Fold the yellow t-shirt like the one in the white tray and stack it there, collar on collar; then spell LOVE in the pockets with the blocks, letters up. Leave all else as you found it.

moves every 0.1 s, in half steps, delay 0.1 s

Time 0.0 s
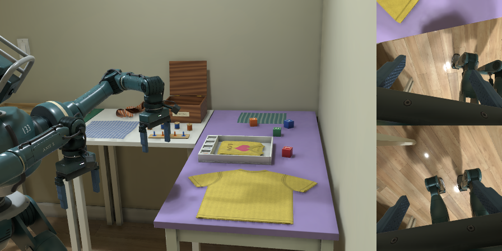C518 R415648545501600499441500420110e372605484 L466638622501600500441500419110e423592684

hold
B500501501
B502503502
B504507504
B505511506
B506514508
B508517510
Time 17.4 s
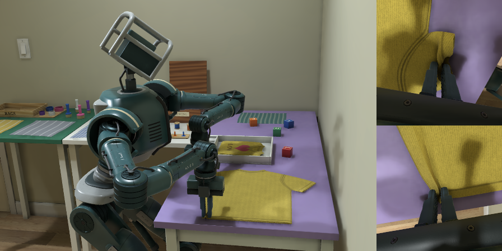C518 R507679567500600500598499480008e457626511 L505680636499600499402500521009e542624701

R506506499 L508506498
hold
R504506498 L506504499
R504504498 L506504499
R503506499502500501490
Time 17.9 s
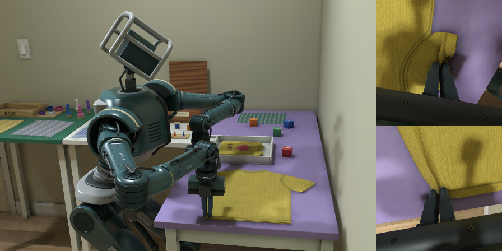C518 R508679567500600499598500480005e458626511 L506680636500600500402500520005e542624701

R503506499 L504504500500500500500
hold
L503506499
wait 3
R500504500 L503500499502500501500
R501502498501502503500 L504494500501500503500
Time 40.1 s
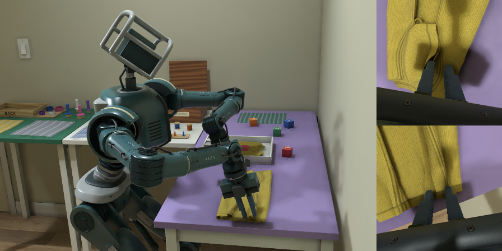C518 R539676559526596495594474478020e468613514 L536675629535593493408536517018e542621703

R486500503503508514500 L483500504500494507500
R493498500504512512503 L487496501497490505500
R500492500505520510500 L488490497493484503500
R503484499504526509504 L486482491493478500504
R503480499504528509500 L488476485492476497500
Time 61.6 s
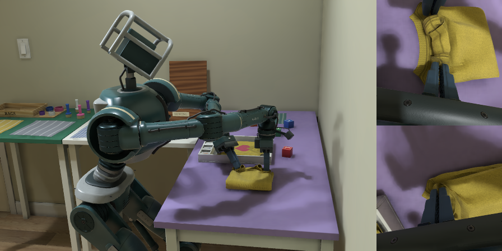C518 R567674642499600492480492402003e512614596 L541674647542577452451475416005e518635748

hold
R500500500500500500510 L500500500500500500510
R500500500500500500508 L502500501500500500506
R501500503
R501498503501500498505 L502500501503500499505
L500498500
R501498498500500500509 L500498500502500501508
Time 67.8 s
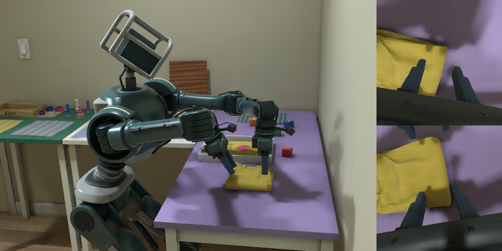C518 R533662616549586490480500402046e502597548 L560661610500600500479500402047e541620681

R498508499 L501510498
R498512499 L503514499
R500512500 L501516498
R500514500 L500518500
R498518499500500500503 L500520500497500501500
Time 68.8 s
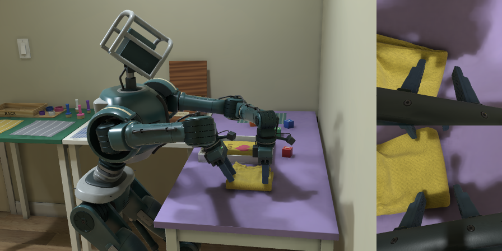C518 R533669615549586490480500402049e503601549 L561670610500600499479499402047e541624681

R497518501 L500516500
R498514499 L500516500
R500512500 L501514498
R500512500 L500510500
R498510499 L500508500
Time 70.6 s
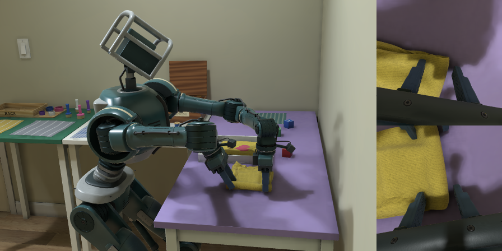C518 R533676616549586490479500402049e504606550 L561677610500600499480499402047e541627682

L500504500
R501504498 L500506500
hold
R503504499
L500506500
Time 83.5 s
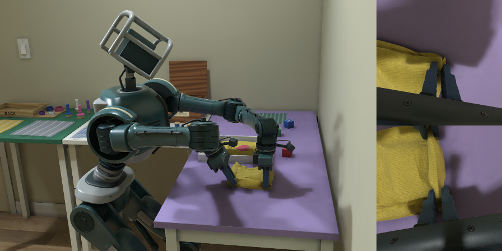C518 R535676620550586489479500402010e506607554 L562678614500600499480499402009e541628686

R500492507 L503492507
R500490507 L503488507
R502488508 L502486508
R502486508 L502486508
R501484510 L502484508
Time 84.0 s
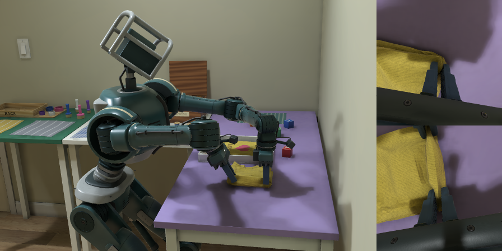C518 R535674621549586489479500402009e507606555 L562675616500600500480500402008e542627687

R501482510 L503482511
R503480511 L504482512
R503480511 L503482511
R503480511 L503480511
R503478514 L503478514
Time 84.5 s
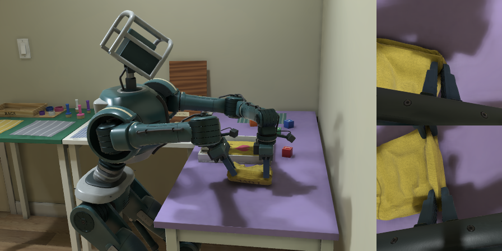C518 R536669624549587489479500402009e507604557 L563670619500600500480499402008e542625690

R502478515 L502476515
R502476515 L504476517
R504474517e501480513 L504476517
R504472519 L504474519
R503472521500498500500 L503470521
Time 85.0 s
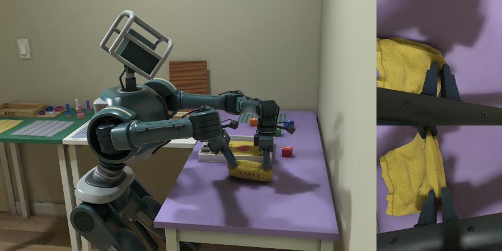C518 R537662628549586489479500402009e508600561 L564664623500600500480499402008e542622693

R503470521 L505470522497498501500
R504470524 L506470525
R506468525497498501500 L505468527e501480522
R504468524 L505468527500498500500e500468526
R504466524497498501500e501492513 L505468527497498501500e499466528
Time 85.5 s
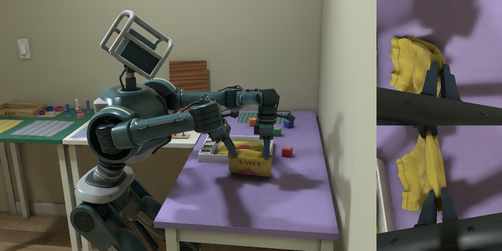C518 R538654635549587489481499402009e508596566 L565655629499600498481498402008e543618699

R504466524e500480526 L505468527497498501500e497474527
R504466524498498499500 L506466525497498501500e497480524
R502468523498496499500 L504466524497496501500e496472521
R503468521497496501500 L505468527500494500500e494468525
R503464521497494501500 L504466528497494501500e494474525
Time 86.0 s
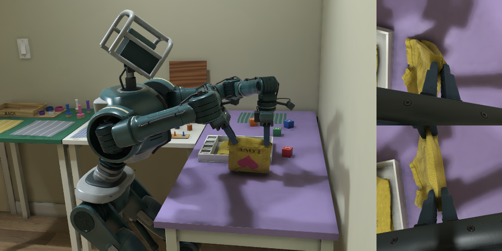C518 R538644641549586489483497401009e508591572 L566646637499600496483495402008e542610707

R501464522497490501500 L504464528497492501500
R502466520496488500500 L504466528497490501500
R503466518496488500500 L502466530497488501500e490480531
R502466515497486501500 L502466530496486500500e487468532
R501468513497484501500 L502468527496484500500e489472526
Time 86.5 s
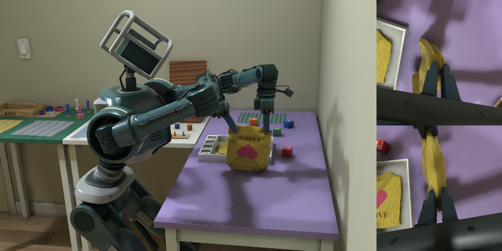C518 R539635647550586490492494401009e507587577 L567636644499600493492493401008e540604714

R501470510496484500500 L500470526497484501500
R500474507496484500500 L500474523497484501500
R499476506496484500500 L500478519496484500500
R499480502497484498500 L499480516496484500500
R498482499497484498500 L498482515496484500500
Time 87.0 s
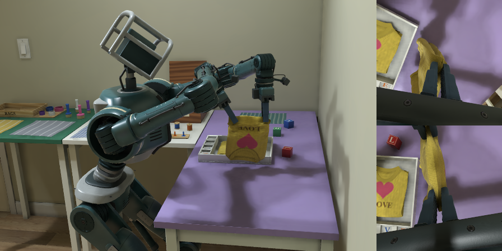C518 R539627649551586494507490401009e506584578 L567628651501599489507489401008e537600721

R499484497497484501500 L498484515496484500500
R501484498497484501500 L498484515496484500500
R501486498496482500500 L497484512497482501500
R499486497496482500500 L497486512498482499500
R499486494497482498500 L497486512497482498500
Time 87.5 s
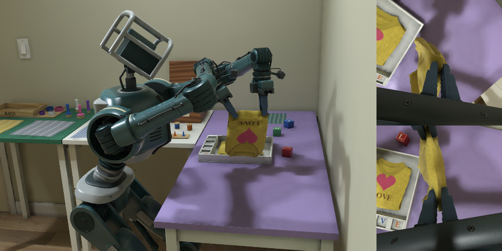C518 R539622649552586500522486403009e505583575 L566624655503599485523485404008e535599725

R500488496497482498500 L497488512494482499500
R500490496497482498500 L495490511496482500500
R500490496496482500500 L495490511497484498500
R501490494496484500500 L496490510497484498500
R502492497497484498500 L495492511497482498500
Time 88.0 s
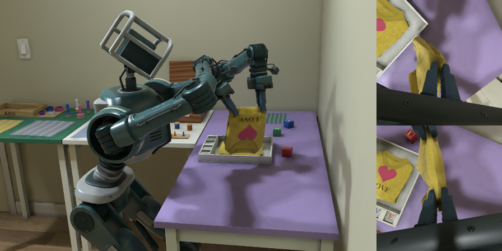C518 R539619648553585505538482409009e504583571 L565620658507598482538481409008e533598729

R502494497498484499500e496498483 L495494508498484499500
R501496494498484499500 L495494508498486499500
R501496494497484498500 L496496507497486498500
R502496497497484498500 L496496507497486498500
R502496497498486499500 L496496507497486498500
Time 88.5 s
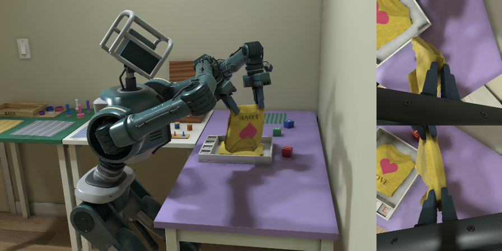C518 R539617646553584511551479416009e504583566 L563619661512597481551478417008e531598733

R500498496498488499500 L496498507498488499500
R500498496498490499500 L497498505498488499500
R502498497498490499500 L495500504498490499500
L496500502
R500500500
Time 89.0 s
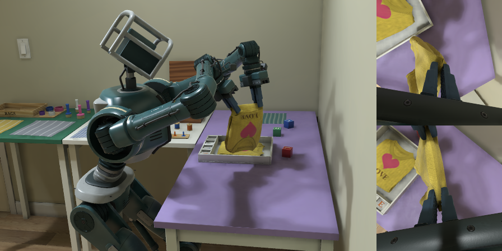C518 R540617645552584515559477423009e503584563 L562618662515597480560475424007e529598735

hold
hold
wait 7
B499502500
B498506501
B497512503
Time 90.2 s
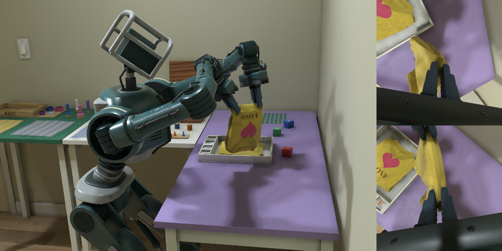C518 R540617645552584515560477423009e503584564 L562618663515597481560475424007e529598736

B496519505
B494524506
B493528507
B492531508
R500500500 B492534508
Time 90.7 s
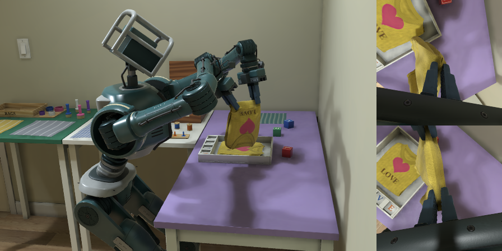C518 R540617658552584516561477425009e505584576 L562618676516597481561475425007e528598748

B492535508
B492533508
B493530508
B493528507
B494524506
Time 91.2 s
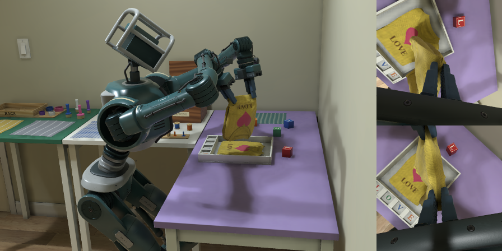C518 R540617681551584518564477426009e508584597 L561618699516597481564475427007e525598770

B496518504
B498511503
B499505501
hold
hold
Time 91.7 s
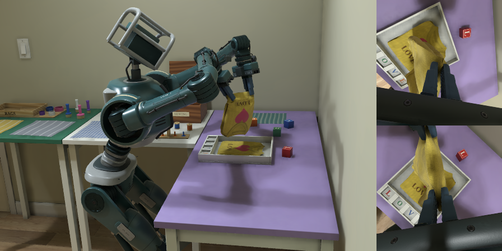C518 R540617691551584519565477427009e508584607 L561618710517597481565475428007e523598780

hold
hold
hold
hold
hold
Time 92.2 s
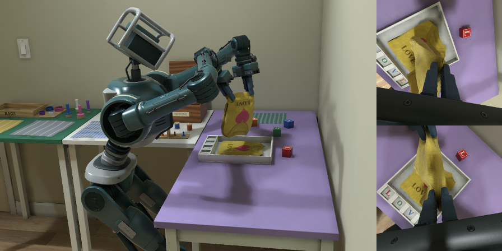C518 R540617691551584519565477427009e508584607 L561618709517597481565475428007e523598780

hold
hold
hold
hold
hold
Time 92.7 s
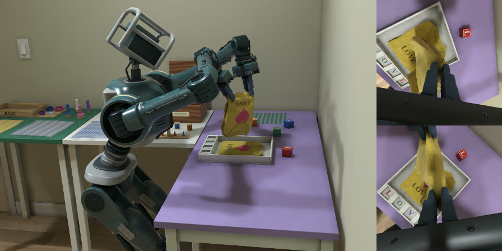C518 R540617691551584519565477427009e508584607 L561618709517597481565475428007e523598780

hold
hold
hold
hold
hold
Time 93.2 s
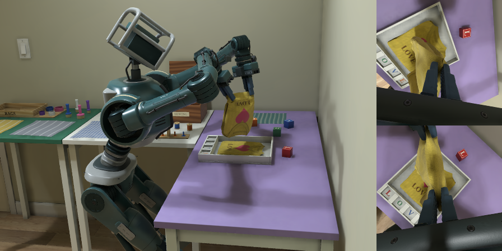C518 R540617691551584519565477427009e508584607 L561618709517597481565475428007e523598780

hold
hold
hold
hold
hold
R508500498499494497500 L506500501498494499500
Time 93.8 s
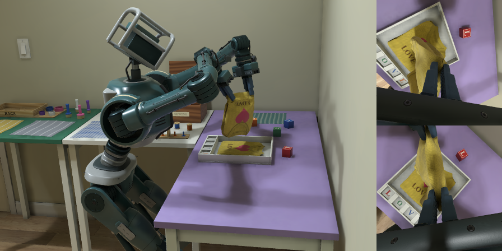C518 R540617691551584519565477427009e508584607 L561618709517597481565475428007e523598780

R517500496496488495500 L512500500497488498500
R522502495496486495500 L515500502496486495500
R524502496496486495500 L515500502496486495500
R525500494496486495500 L515500502498486496500
R525500494496484495500 L515500502498484496500
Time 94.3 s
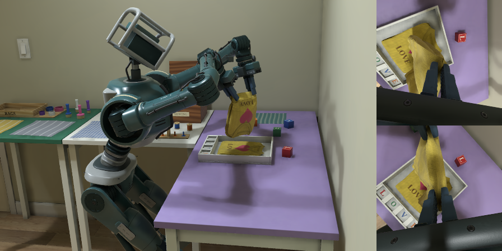C518 R544617690552583521570472435009e509586605 L563618710521596481570471435007e523598781

R526500493498484496500 L515500502496484495500
R526502493498484496500 L514502504496486495500
R528502494496484495500 L516502505496484495500
R528500496497484493500 L517500503496484495500
R527502495497484493500 L515500502496484495500
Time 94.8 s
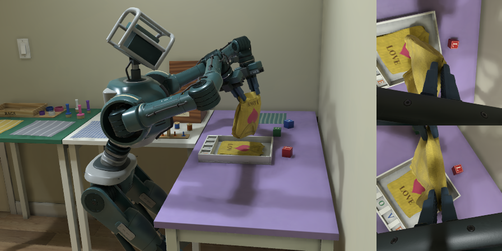C518 R551617688552581526578467447009e509589602 L568618711528594481578467447007e522599781

R527502495497486493500 L515502502497484493500
R528502494497486493500 L515502502497486493500
R528502494496484495500 L515502502497486493500
R527502495496486495500 L515504502497486493500
R525502497499486494500 L513504501497486493500
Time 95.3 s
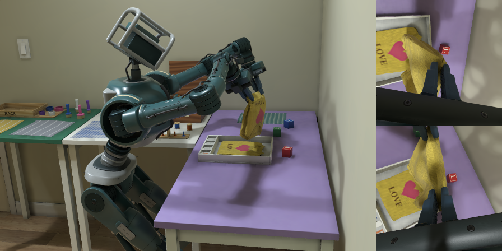C518 R559618687552579531583461460009e510593600 L572619712535592483583461460007e522599782

R525504497499486494500 L513502501497486493500
R524504496497488493500 L514502500499488494500
R523504498498488492500 L513504499499488494500
R521504497499490494500 L512504500497488493500
R519504496499490494500 L510504499497490493500
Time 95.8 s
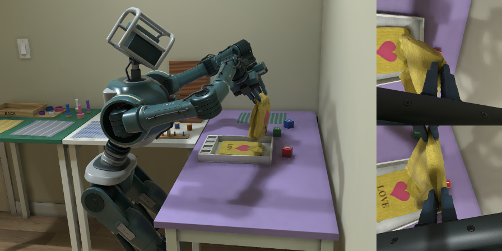C518 R566619686553577536585455471009e510596599 L576620712543589486585455472007e523600781

R518504497499490494500e499502494 L512504500499492494500
R518506497499492494500 L511506497499494494500
R517506496497494493500 L511506497499494494500
R514508497497496493500 L510508499499496494500
R511510497500496493500 L508510498497496493500
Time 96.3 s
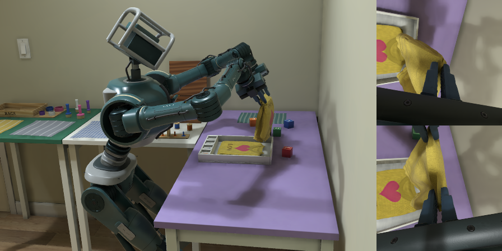C518 R571620685554575539584451479008e510598598 L579621712548587488584450479007e523600781

R511516497500496493500 L508516498497496493500
R511522497499496494500 L508520498499496494500
R508524498499498494500 L507522500499498494500e496504507
R507524500499498494500 L506524499499498494500
R504522500 L503522499
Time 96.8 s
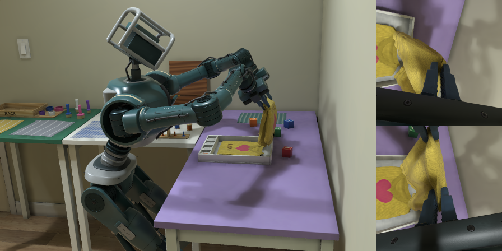C518 R574625684557572540582445482008e511601596 L581626711553584488582445482007e523602782

R503520499 L501522498
R498516499 L499516502
R493514500 L494514501
R489514503 L489514503498500499500
R486512503 L486512503
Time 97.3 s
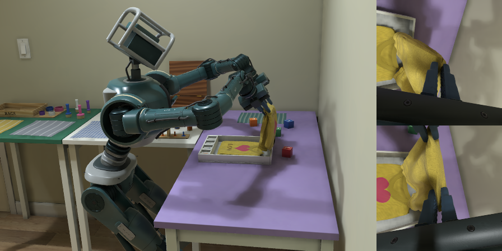C518 R574630684558571540581444482008e511604596 L581631711555583489581444483007e522604783

R486512503 L486510503
R485512502 L485512502
R485512502 L486512503
R486512503 L485512505
R486512503 L485512505
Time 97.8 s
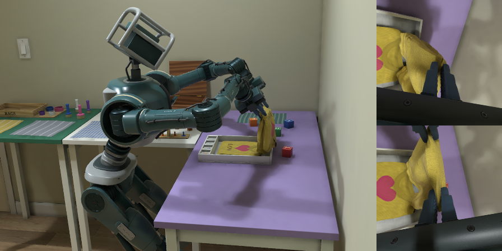C518 R570633685558571540581444482008e510606594 L577634712555582488581443483007e520606786

R483510504 L485512502
R483510504 L485510502
R483510504 L483510504502500501500
R483510504 L485510505
R485510502 L485510502
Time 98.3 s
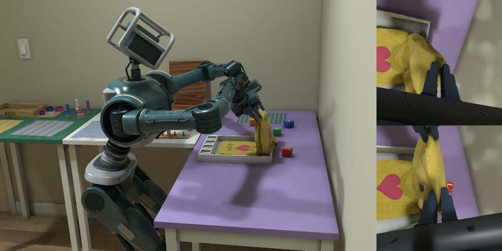C518 R566637686558571540581444482008e510607594 L573638713555583488581444483007e519607788

R485510502501500503500 L483510504499500502500
R483510504 L483510504501500503500
R485508505 L485510505
R486508503 L485510502
R483508504499498502500e498494496 L485508502
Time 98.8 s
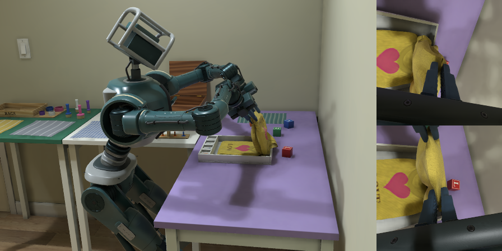C518 R562639687557572540582445482008e510608593 L569640714554583489582445483007e517609790

R485508502 L486506503501500503500e494496506
R486506503501500503500 L485506505
R486506503 L486506503
R486506503 L486508503
R487506501 L489506503
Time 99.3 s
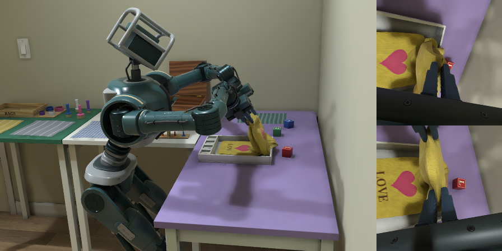C518 R558641688556573540583447482008e510608593 L565642715553584489582446483007e515609792

hold
R497502501 L497502501
hold
L500500500
hold
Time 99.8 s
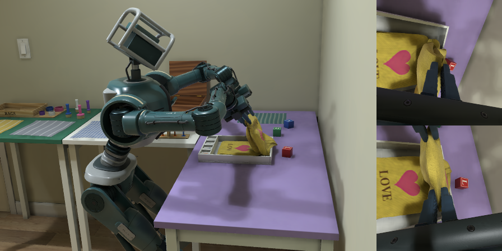C518 R556642688555573540583447482008e510608593 L563643715553584489582446483007e515609792

hold
hold
L501498498
hold
L500500500
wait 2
R497502501 L494504501501498503500
R493506500502500501500 L489508503
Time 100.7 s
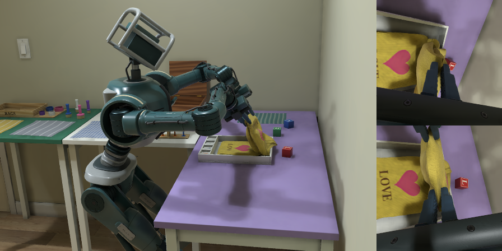C518 R556642688556573540583447482008e510608593 L563643715553584489582446483007e515609792

R487510501501500503500 L486510503501500503500
R486512503501500503500 L488512504501500503500
R485514505 L486514503501500503500
R483514504501500503500 L483514504501500503500
R482516503 L481514504501500503500
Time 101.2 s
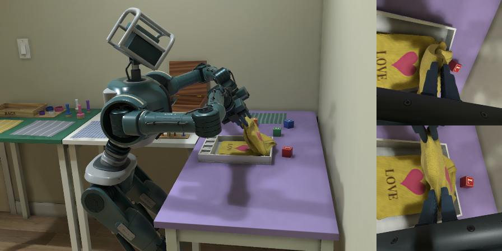C518 R552645689554573541584448482008e510610592 L559647716551586490584448483007e514610793

R481516504500500504500 L481516504501500503500
R479518503 L481518504500500504500
R479518503501500506500 L481520504500500504500
R481520504501498506500 L479520503501500506500
R480520506501498506500 L479520503501500506500
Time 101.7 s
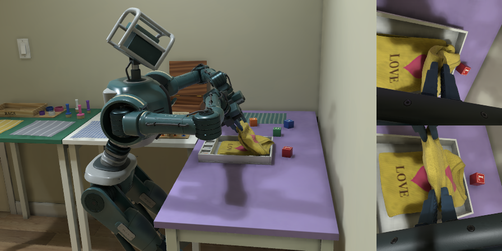C518 R547650690551575541586452481008e510612593 L554651717548587490586451483007e512611795

R478520505501500506500 L478522505501500506500
R478520505501500506500 L477522507501500506500
R478522505502500508500 L478520505502500508500
R478522505502500508500 L478520505502500508500
R479520503500500507500 L479522503502500508500
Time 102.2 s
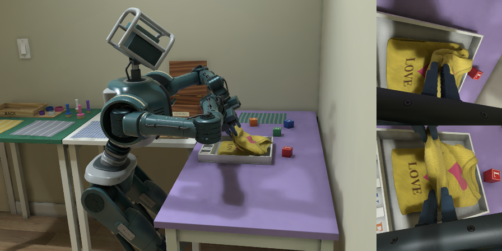C518 R541656691547578543588457481008e510615593 L548657718542590491588457482007e511613796

R479520503500500507500 L481522504502500508500
R481520504502500508500 L482520503501500506500
R483518504503500507500 L483518504501500506500
R486518503501500506500 L486518503501500506500
R489518503500500504500 L486518503501500506500e501500503
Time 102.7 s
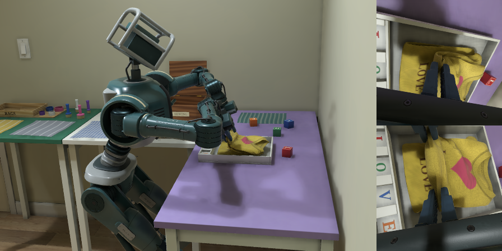C518 R536661692542580543591463480008e510619593 L543663719536593492591463481007e510615797

R489516503500498504500 L489516503e499498502
R489514503502498504500 L492512502501500503500
R492512502502500504500 L492512502
R493510500 L492512502501500503500
R493510500501500503500 L494510501501500503500
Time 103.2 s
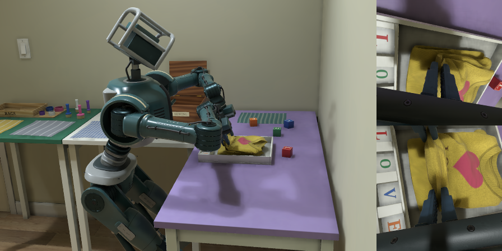C518 R533666693539581544592466480008e510622593 L540667720533594493592466481007e509615797

R494508501 L496508500501500503500
hold
R499502502
hold
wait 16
R498500499499498502500 L499502502499498502500
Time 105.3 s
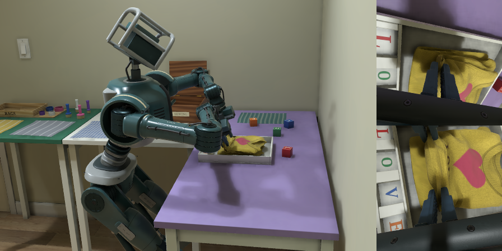C518 R533667693539581544592467480008e510623594 L539668720532594493592467481007e509616797

R498502499498498503500
R500502500500498504500 L499502502500498500500
R500500500501496503500 L499500502502496501500
R498500499501496503500 L496500502501496503500
R498502499501496503500 L494500501501496503500
